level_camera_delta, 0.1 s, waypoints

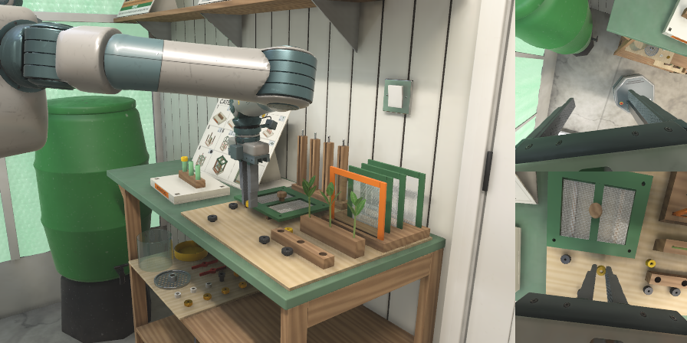R -20 396 1144, 3 100 2, 55 0 -83, 21. L -771 117 1491, 0 100 0, 86 0 -52, 128. Base. Camera 456, 0 26 96, 100 0 0

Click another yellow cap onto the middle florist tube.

R446474572507500490490 L500501501 B500500500
